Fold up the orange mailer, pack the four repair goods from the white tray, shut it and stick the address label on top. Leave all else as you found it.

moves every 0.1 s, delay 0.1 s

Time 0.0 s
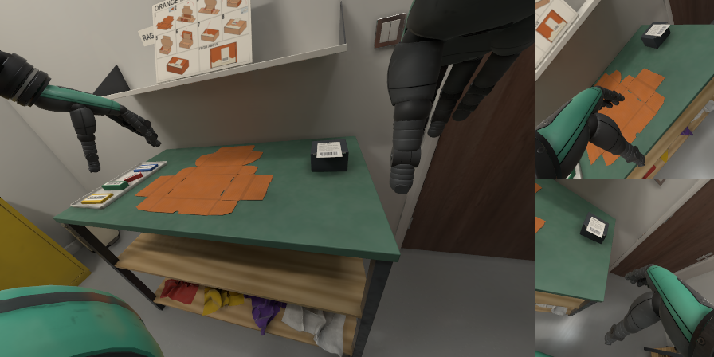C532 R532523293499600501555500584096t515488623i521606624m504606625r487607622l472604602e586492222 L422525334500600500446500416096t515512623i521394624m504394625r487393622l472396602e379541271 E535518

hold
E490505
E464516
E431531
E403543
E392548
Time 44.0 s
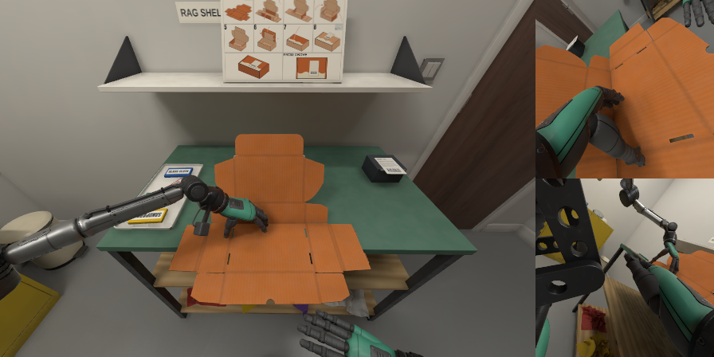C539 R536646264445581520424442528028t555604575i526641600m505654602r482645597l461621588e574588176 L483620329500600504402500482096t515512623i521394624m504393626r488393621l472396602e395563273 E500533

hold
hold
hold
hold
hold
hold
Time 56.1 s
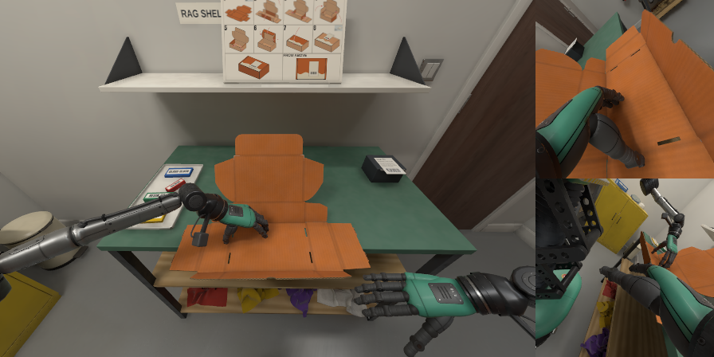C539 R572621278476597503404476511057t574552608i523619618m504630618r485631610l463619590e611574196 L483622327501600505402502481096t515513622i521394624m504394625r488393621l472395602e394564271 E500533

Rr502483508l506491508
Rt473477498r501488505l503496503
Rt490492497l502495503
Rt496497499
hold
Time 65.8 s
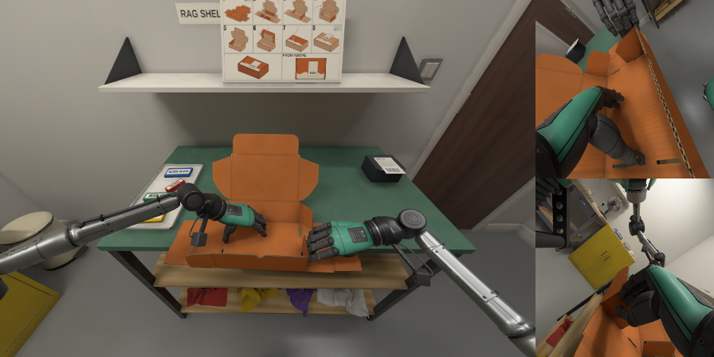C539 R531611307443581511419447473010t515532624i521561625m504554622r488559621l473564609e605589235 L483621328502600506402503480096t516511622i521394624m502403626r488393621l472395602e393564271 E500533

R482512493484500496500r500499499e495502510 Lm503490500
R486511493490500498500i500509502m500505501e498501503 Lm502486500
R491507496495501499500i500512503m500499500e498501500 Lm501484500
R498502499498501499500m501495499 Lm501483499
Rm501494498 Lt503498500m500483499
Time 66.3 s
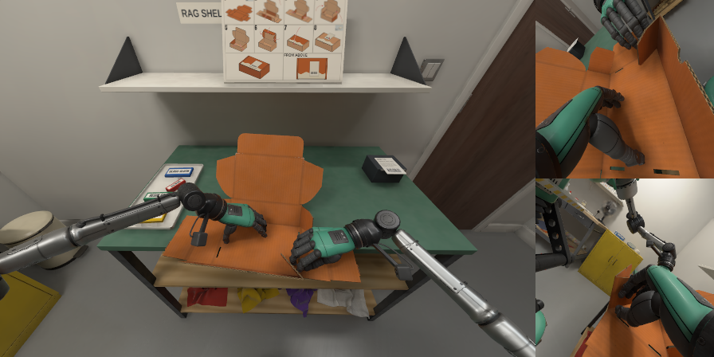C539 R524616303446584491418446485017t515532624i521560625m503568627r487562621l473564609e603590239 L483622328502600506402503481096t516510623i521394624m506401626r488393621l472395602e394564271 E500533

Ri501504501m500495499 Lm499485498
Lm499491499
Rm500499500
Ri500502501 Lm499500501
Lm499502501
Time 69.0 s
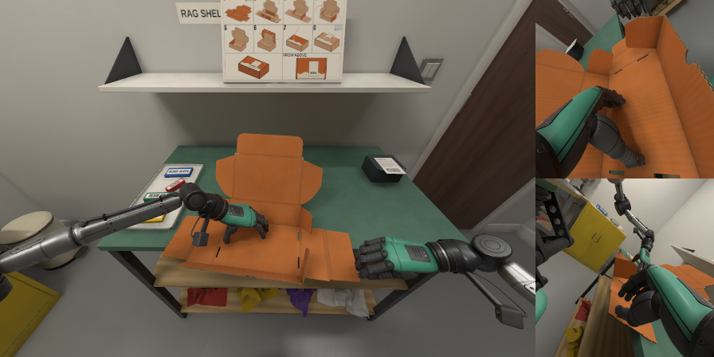C539 R562614296453588509413452510014t515532624i521561626m504561625r487562621l473564609e616574212 L484622327502600505402503482096t516512622i521402626m504397625r488393621l472395602e394564271 E500533

R500501502499500500500 Li500494499m500509502
Li500493499
R500500501 Li500494499m499508502
Lm499507502
hold
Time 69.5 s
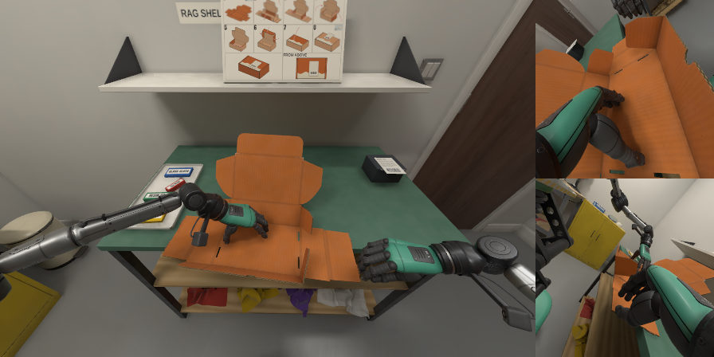C539 R563614296454588507412453513014t515532624i521561626m504561625r487562621l473564609e617574212 L484622327502600505402503482096t516511622i521395624m504397626r488393621l472395602e394564271 E500533

Lm499506502
hold
Lm499505501
Lm499504501
hold
Lm499504502
Lm499503502
hold
Lm499502502
hold
Lm499502501
Lm499501501
hold
hold
Lm499500501
hold
hold
Lm499499501
hold
hold
hold
Lm498498501
hold
hold
hold
Lm498497501
hold
hold
hold
Lm498496501
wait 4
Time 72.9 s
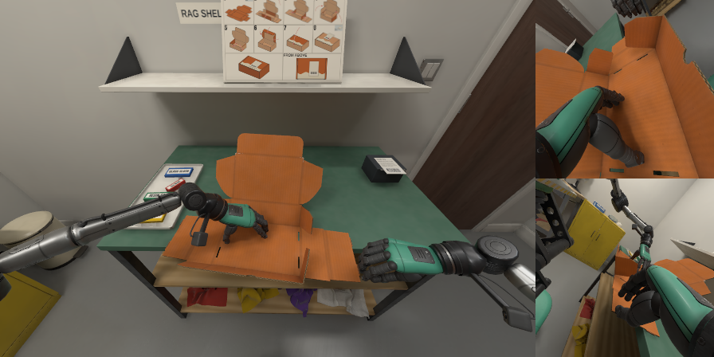C539 R563614296454588507412453512014t515532624i521561626m504561625r487562621l473564609e617574212 L483622327501600505402502482096t515509622i521394624m504394626r488393621l472395602e394564271 E500533

Lm498495500
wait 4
Lm498495500
hold
Lm498494500
Rt500497500i500503500m500503500r500503500l500503500 L499511499
Rt500492500i500509500m500509500r500508500l500509500 L499500499
Rt500487500i500514500m500514500r500511500l500512500 L499487498498498502500m499494499
Rt500484500i500516500m500516500r500512500l500516500 L500476494497492504500t499502501m500498499
Rt500482500i500517500m500517500r500514501l500517500 L500474487496486506500t497503501m501503500
Rt500485500i500514500m500514500r500515500l500513499 L499479482494482508500t497503500m501505500
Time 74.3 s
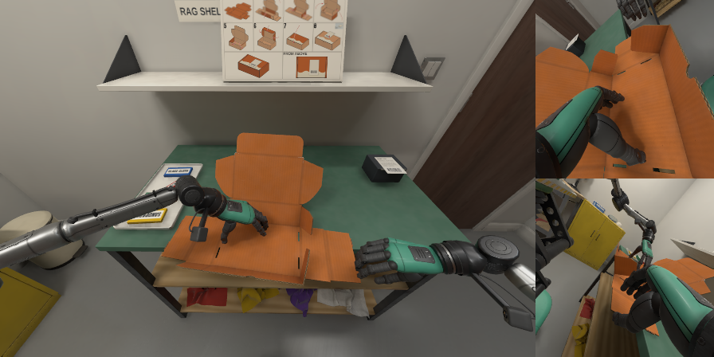C539 R563614295454588507413453513047t515517625i521578626m504578626r487576622l472581610e617574211 L483615324497600501404497474096t518510623i521394624m503389625r488393621l472395602e392562270 E500533

Rr500512500 L498484480493479509500
Rl500502499 L498486480493478509500m501502500e500490505
L499486480493478509500e502490507
Rl499504499 L499486480492477509500
L499487480492477508500
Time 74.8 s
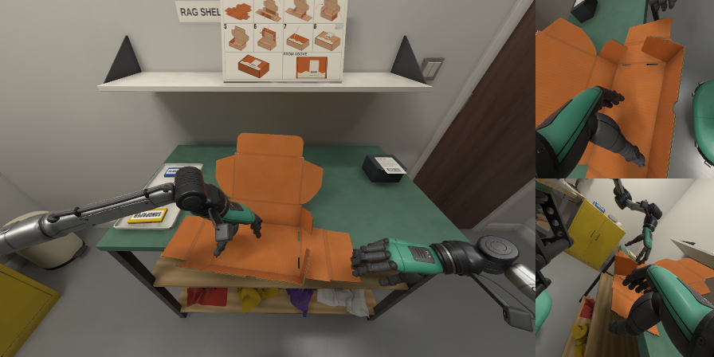C539 R563614295454588507412453513070t515504624i521589626m504589626r487590622l473588609e617574211 L481606313483598485423478440096t515513623i521394624m504394625r488393621l472395602e392556272 E500533

L501492483494477506500
L503497487496476505500
L506503490497476503500
R499502498 L508507492498476501500
R497507487500502501500 L508512494499476500500
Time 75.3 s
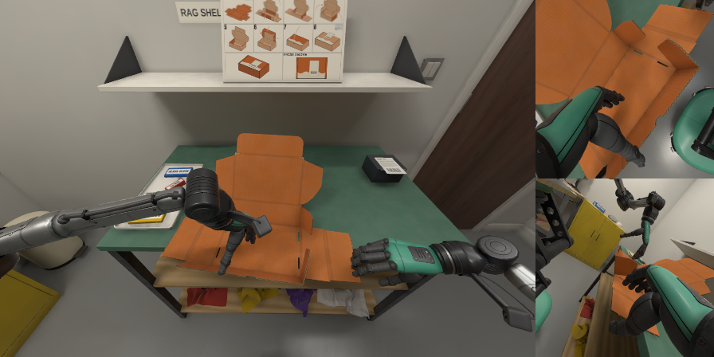C539 R563614295454588507412453513070t515504624i521589626m504589626r487590622l472592608e617574211 L483604305486594470459467415096t515513623i521394624m504394625r488393621l472395602e396557276 E500533

R495513477500504501500 L507517495500479500500
R495516473500505501500 L504524497500488500500
R495518474501505502500 L502526499e503508499
R494520477501505503500 L505517504500499500500
R495522480501504504500 L509506508500498500500
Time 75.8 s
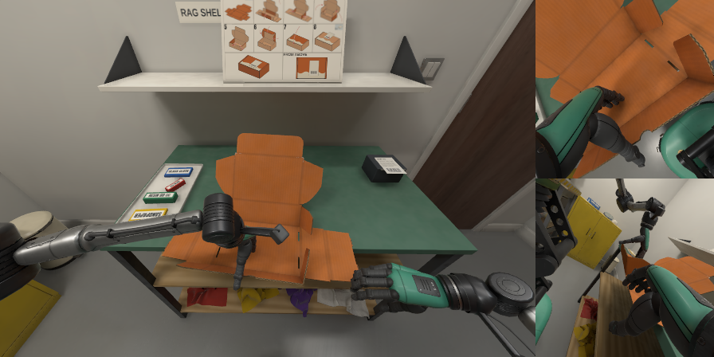C539 R561622284452587511415451519070t515504624i521589626m504589626r487590622l472592608e611576198 L486615303493594467481466408096t515513623i521394624m504394625r488393621l472395602e400562278 E500533

R496525486501503505500e486506486 L511501510500497500500
R497527491501503506500e488509494 L512500511500497500500
R497529497502502507500e488515502 L512500511500497500500
R498531502502502508500 L511501510500497500500
R499529506502502508500 L509502509t501498501
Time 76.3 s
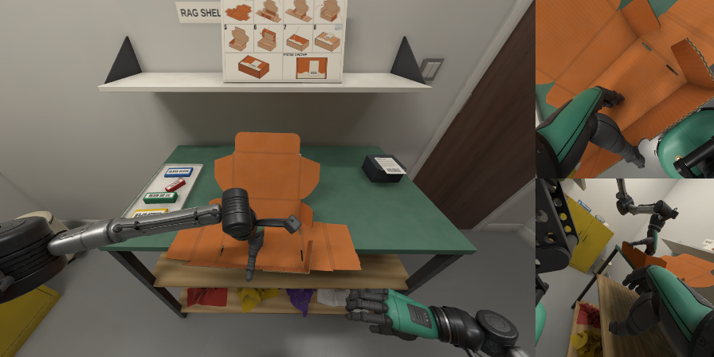C539 R558637278443580517423441522070t515504624i521589626m504589626r487590622l472592608e602581191 L492615309495594466486466407096t515514622i521394624m504394625r488393621l472395602e406564282 E500533

R500527507502502507500 L507504506500498500500
R500525508502502507500 L503508503t500497501
R500522508502502507500 L501512500
R500513505 L500512499t501495502
Lt502493502m501496501
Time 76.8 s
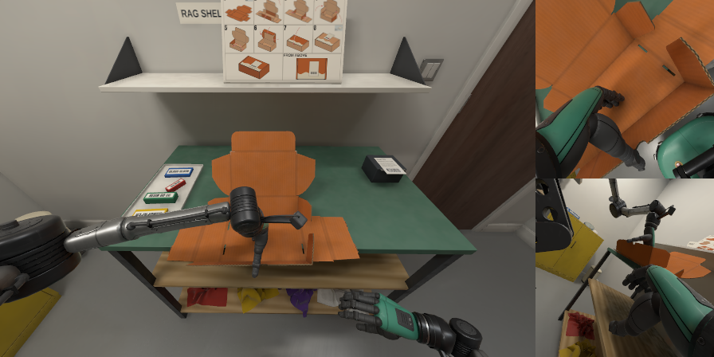C539 R558650283433571522433429522070t515504624i521589626m504589626r487590622l472592608e595592200 L495617312496595468489468406096t514517621i521394624m503397624r488393621l472395602e410565284 E500533

Lt502491503m501495501
R500500501500500500500 Lt502488504m501494501
Lt502485505m501493501
R496499502501500500500 Lt503484505m502492501
R481492506507503500500
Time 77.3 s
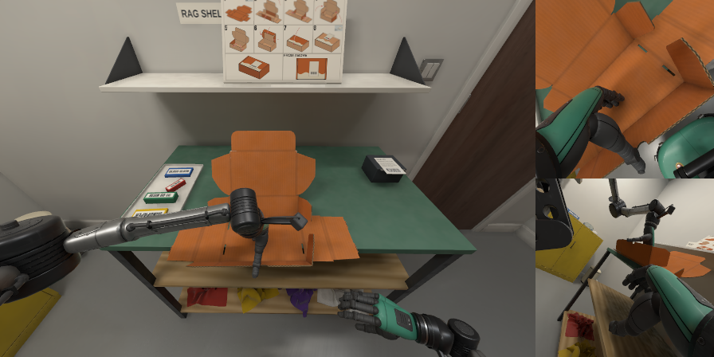C539 R558650283433571522433429522070t515504624i521589626m504589626r487590622l472592608e595593200 L495617312496595469489468406096t514518620i521394624m503397625r488393621l472395602e410565284 E500533

R465486509513505500500e482503483 Lt502488504m502492501
R459484510516506500500e478504482 Lt502491504m502491501
R458484509516507500500e474505483 Lt503494503m502490501
R459484510516507500500 Lt503495502m502489500
R460483510515506500500 Lt502494502
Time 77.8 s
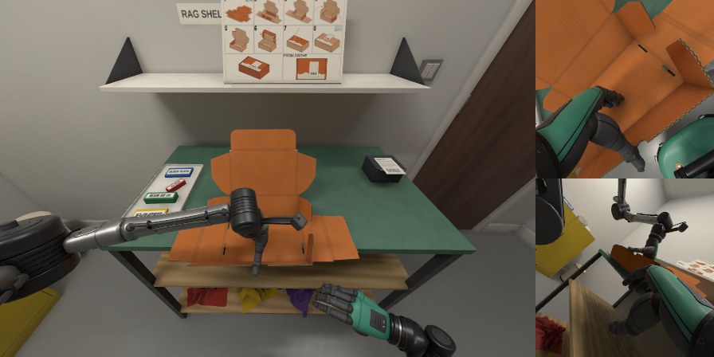C539 R538643287437562546434426510070t515504624i521589626m504589626r487590622l472592608e585595193 L495616312496595469489469406096t514518620i521394624m504397626r488393621l472395602e410565284 E500533

R463483511513505500500 Lt502494502m502488499
R466483512509503500500 Lt502496502m502488498
R471483513505502501500 Lt501497502
R478483512 Lt501498502m502487498
R488487510 Lt501496502m502486498
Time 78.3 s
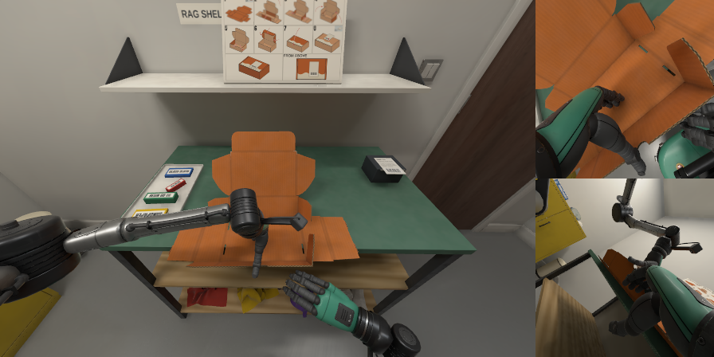C539 R520633294440553560434425501070t515504624i521589626m504589626r487590622l472592608e572598190 L495617312496595469489469406096t514521618i521394624m504397626r488393621l472395602e410565284 E500533

R497491510 L500511499496501500500m503485498
R501492510 L498511499496504500500t501495502m503484497
R502493511 L497511500496508500500m503484497
R501494511l496505499 L495511500496513500500
R502496510l496504499 L493511501496517500500t499497501m503484497
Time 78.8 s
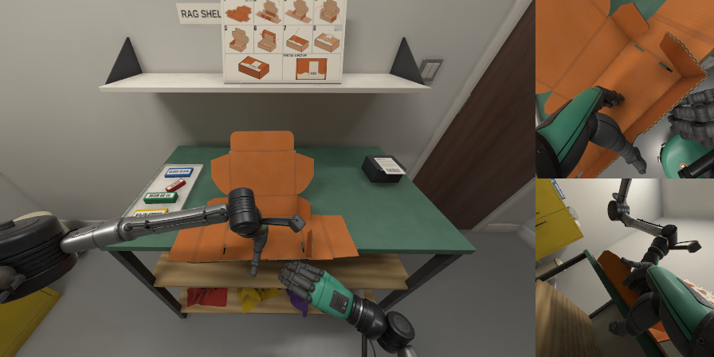C539 R518628298440553561434425501070t515504624i521589626m504589626r487590622l474590609e573599192 L494617312493595470482469407096t516518620i521394624m504396625r488393621l472395602e409565284 E500533

R502497508l497503499 L492511502496519500500t499497501
R502498506e506501505 L492511503496520500500t500496502
R501499505 L492510503496519500500t500496503m502485498
R501499504 L493510503495517501500
Rl500499500 L493510503495516501500t499498501
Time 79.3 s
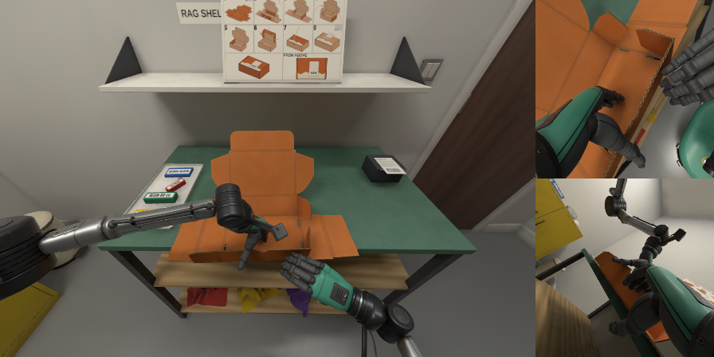C539 R519626301440553560434425501070t515504624i521589626m504589626r487590622l472592608e575600195 L490617315484596475452470417096t516513623i521394624m505392625r488393621l472395602e404562281 E500533

R503501499 L494511502495514501500
R510504488499499500500l501500500 L496511500495508502500
R519507480497499500500 Lm502491499
R529512481493496500500 Lm501493500
R537516487489493500500 Lm501497501
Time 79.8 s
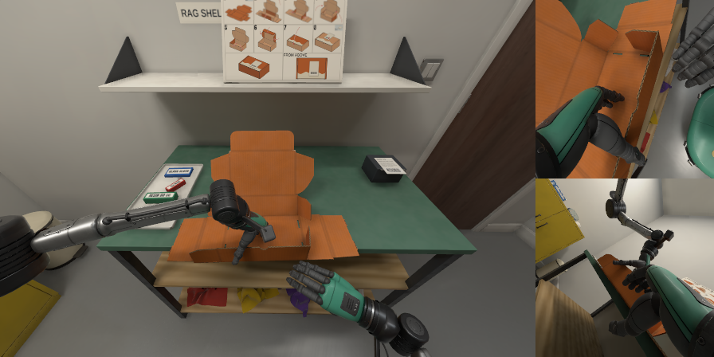C539 R525628294439555558434425502070t515504624i521589626m504589626r487590622l473591609e576598191 L488617316481596478441471425096t516512623i521394624m504385623r488393621l472395602e402561280 E500533

R543519493486491501500 Lm501500502
R546520497484490501500 L498511498t499500500m501502502
R547520498483490501500e534494526 Lm502503502
R546520500483491500500 Lm501505502
R542522503486491499500 Lm501506502
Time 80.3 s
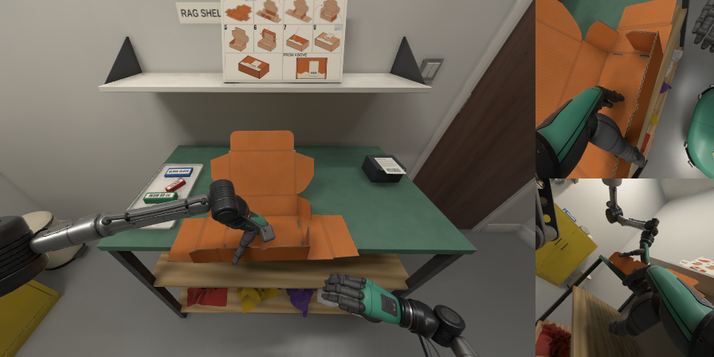C539 R549638289431565530435425512070t515504624i521589626m504589626r487590622l472591608e591594198 L488617316481596478440471425096t515513623i521394624m504385624r488393621l472395602e402561280 E500533

R538524507490491498500 Lm501508502
R532525512494492497500 Lm501509503
R525523514498494497500 Lt499498500m501510503
R514514509 Lm501511504
Lm501513504
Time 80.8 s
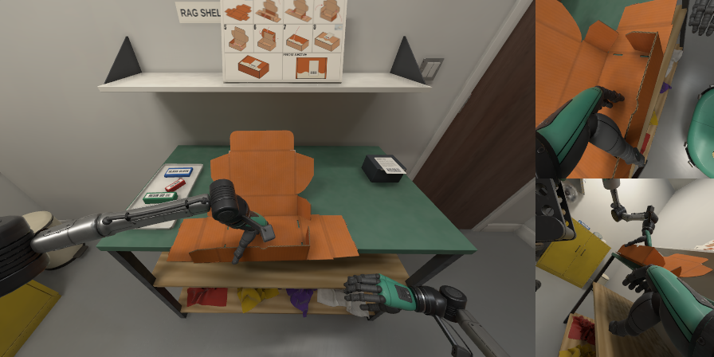C539 R566650293430570512431429512070t515504624i521589626m504589626r487590622l472591608e599595217 L488617316481596478440471425096t515512623i521394624m504387623r488393621l472395602e402561280 E500533

Lm501513504
Lm501514504
Lm501515504
Lm501517504
Lm501517504
R499500500 Lt500498501m501518504
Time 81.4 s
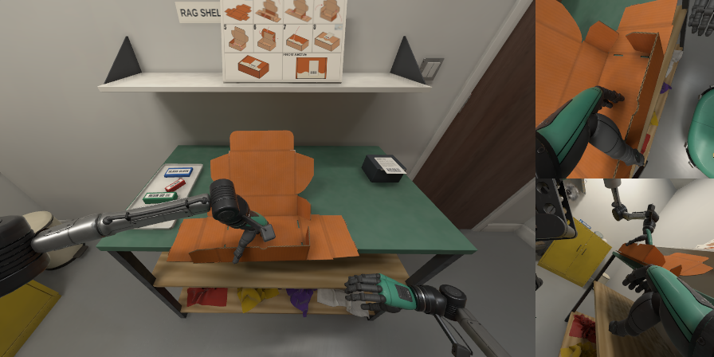C539 R567651293430571512430429512070t515504624i521589626m504589626r487590622l472591608e599595219 L489617316481596478440471425096t515512623i521394624m504389624r488393621l472395602e402561280 E500533

Lm501518503
Lt501497501m500516503
hold
Lt501497501m500508502
Lm500507502
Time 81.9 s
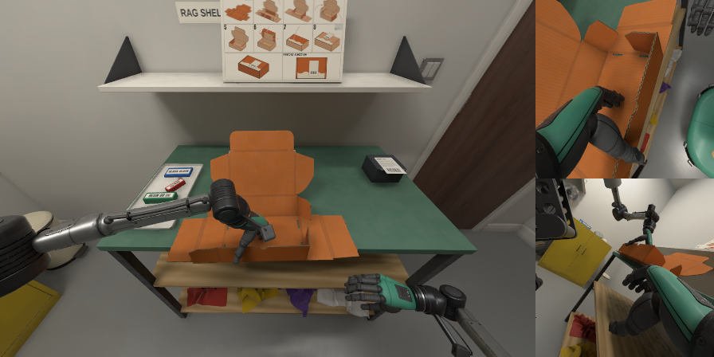C539 R566651293430571512430429512070t515504624i521589626m504589626r487590622l472591608e598595219 L488617316481596478440470426096t516510623i521394624m505399626r488393621l472395602e402561280 E500533

Lm500506502
Lt500497500m500505502
Lm499504502
Lt499499500m499503502
Lm499502502
Lt499500500m499501502
Lm500500501
Lm500499501
Lm500498501
Lm500497501
hold
Lm499496501
Lm499495501
hold
Lm499494501
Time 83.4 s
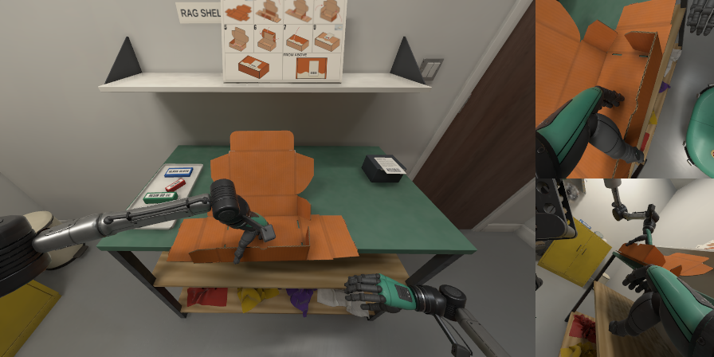C539 R566651293430571512430429512070t515504624i521589626m504589626r487590622l472591608e599595219 L488617316481595477440470426096t515508623i521394624m504397626r488393621l472395602e402561280 E500533

Lm500493501
Lm500493500
Lm500492500
Lm499491500
hold
Lm499490500
Lm500490499
Lt500500499m500489499
hold
R500500501 Lt500499500m499489499
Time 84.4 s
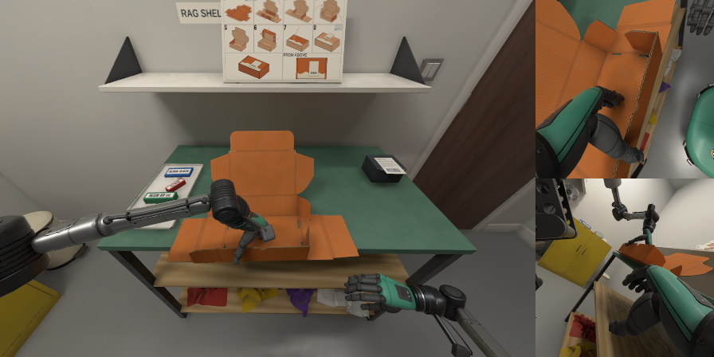C539 R566651293430571512430429512070t515504624i521589626m504589626r487590622l472591608e599595219 L488617316481595477440470426096t516508623i521394624m504396626r488393621l472395602e402561281 E500533

Lt500499501m499488499
hold
R500500507499499499500 Lm499487499
R501500520499496499500 L499510498495497502500m500487498e503500502
R502497529500495500500 L500511497495495502500e504500503
R501489527500496500500 L500511497496494502500m500487498
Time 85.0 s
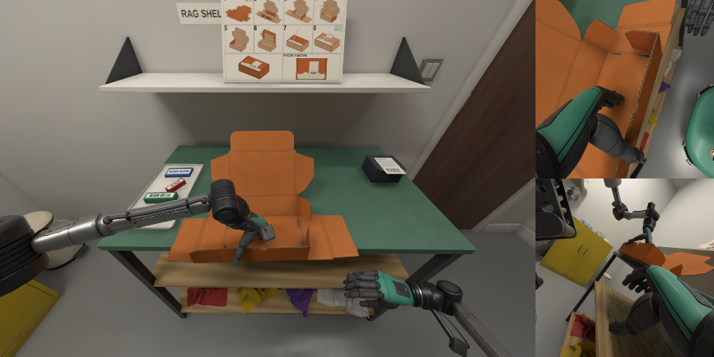C539 R567651297430571510430430511070t515504624i521589626m504589626r487590622l472591608e599596224 L488617316481595477441470425096t516508624i521394624m504395626r488393621l472395602e402561281 E500533

R499481518500497500500 L500510497496495502500
R498472508 L499510497495497503500
R497467502e512491487 Lt499500500m499486498
R495464501
R493463505 Lm500487498
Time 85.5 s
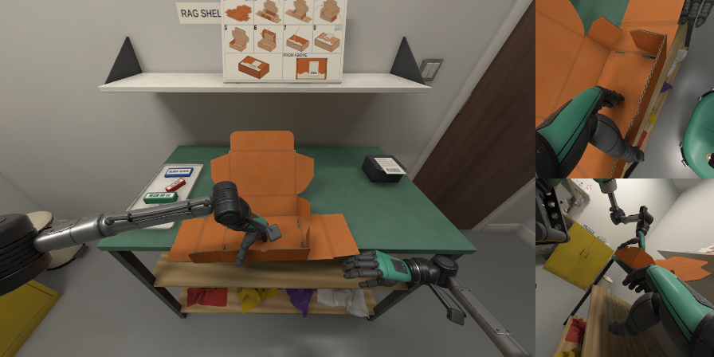C539 R566639304430571507429430507070t515504624i521589626m504589626r487590622l472591608e601594228 L489617315483595476447470421096t516507624i521394624m504394625r488393621l472395602e403561281 E500533

R490463513
R488464521
R488467525r500500499
R487472528499499501500 Lt500500499m501492500
R485476530499498500500r500501499 Lm501493501
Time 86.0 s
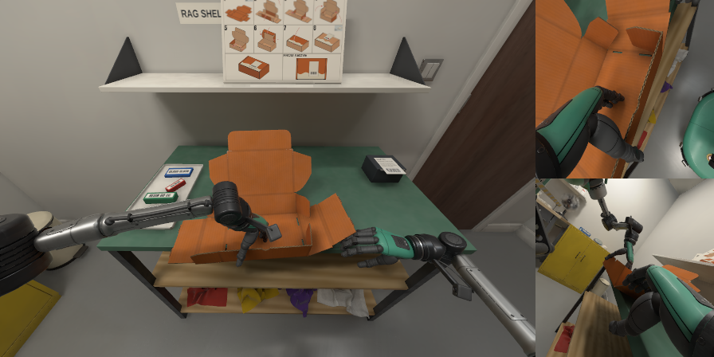C539 R560619312430571508429430507070t515504624i521589626m504589626r488589622l472591608e604591229 L489617315483595476447470421096t515507624i521394624m503389624r488393621l472395602e403561281 E500533

R483478531500498500500r500501500 Lt500503500m502497502
R480481530500498500500e494498531 Lt500505500m503503502
R475483525500498500500m498503500e493498527 Lm503506503
R469483514500499499500 Lm504511505
R464484505500500498500m497505500 Lt499500500m505514506
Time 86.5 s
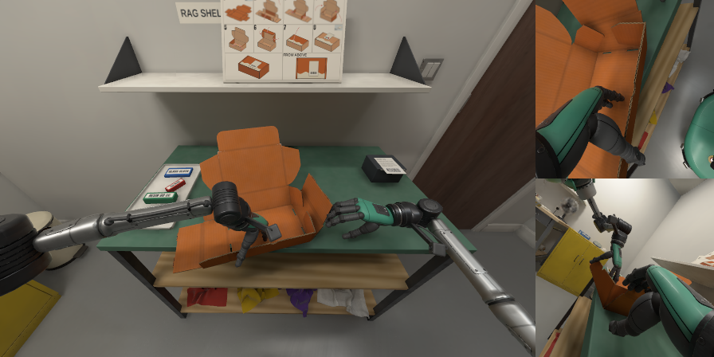C539 R550607326430571504429430504069t515504624i521589626m505586625r488590621l472591608e601590245 L489617316483596477447471420096t516512623i521394624m501376621r488393621l472395602e403561281 E500533

R462489501m497506500 Lm506518507
R464495501499501498500m497507500 Lm506522507
R469501501499501496500m497508500 Lt499500500m506525507
R475506501500500496500m497509500 Lt499500500m507525506
R480510500500500496500m497510500r500503501 Lm507525504
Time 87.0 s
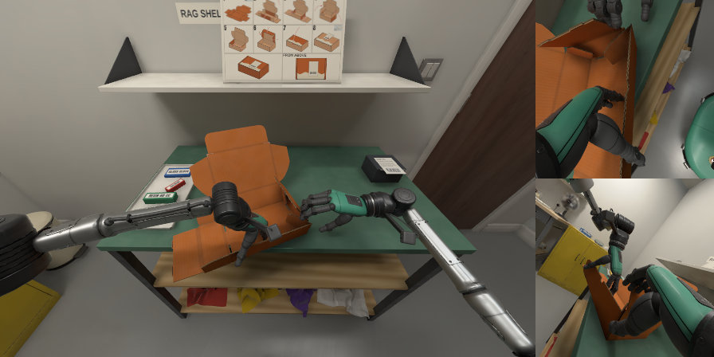C539 R532603327433575503426433504068t515504624i521589626m505585625r487588621l472591608e597592248 L489617316483596477448472420096t515513623i521394624m501383623r488393621l472395602e402561281 E500533

R484514501500501495500r500503501 Lm506522502
R489516501499500496500m497510500 Lt499499500m504516501
R494514500499500497500m497508499 Lt499499500m502506501
R497510501 Lm502500500
Rr500495502 Lm501497501
